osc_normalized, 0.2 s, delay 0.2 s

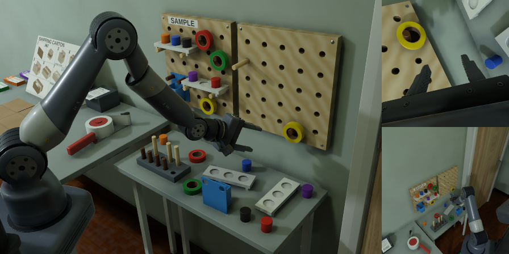R 416 -535 169, 50 -73 -47, -28 38 -88, 61. Camera -618 -588 793, 85 20 -48, 19 -98 -8

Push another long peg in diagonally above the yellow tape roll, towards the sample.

[0.042, 0.202, -0.028, 0.176, 0.131, 0.035, 0.49]
